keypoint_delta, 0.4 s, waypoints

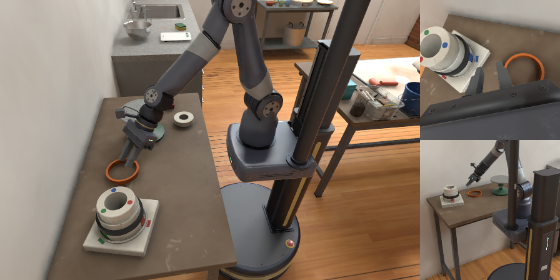R -250 570 552, -48 76 -44, -67 1 74, 28. Base. Camera 700, 2 65 76, 100 -3 0

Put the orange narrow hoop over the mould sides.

R509579534469476492474475497 B500500500
